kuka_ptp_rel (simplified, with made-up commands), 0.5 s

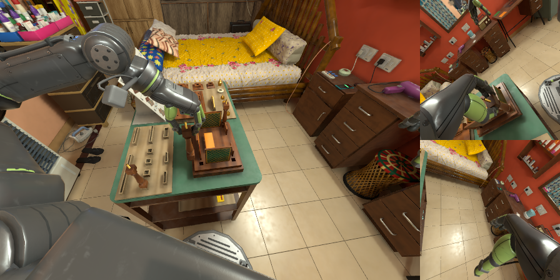R joints 102 73 -67 123 -102 101 -119, 409 -321 1118, 0 0 -100, 96 -26 0, 96, tips 15 -12 123, 21 106 124, 4 106 125, -13 107 122, -28 104 102. L joints 115 71 -91 131 112 -64 -2, 338 168 1065, 1 0 -100, -44 90 0, 21, tips 15 -27 125, 24 -63 126, 6 -63 125, -10 -43 56, -22 -42 51. Torso joints 388. Base. Head 18 50. Camera 95 24 1352, 61 20 -77, 31 -95 0

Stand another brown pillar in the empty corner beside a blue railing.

R: PTP_REL {A1 -0.17, A2 0.16, A3 -0.07, A4 0.23, A5 -0.10, A6 -0.20, A7 0.10}
L: PTP_REL {A1 0.86, A2 -21.91, A3 1.54, A4 -16.95, A5 -0.93, A6 0.28, A7 5.82}
L: GRIP(5.7)
L: SET_thumb({thumb_x -0.2, thumb_y -6.1, thumb_z -2.2})
L: SET_index({index_x -0.2, index_y 2.9, index_z -1.2})
L: SET_middle({middle_x 0.2, middle_y 3.3, middle_z -1.2})
SET_torso({t1 1.6})
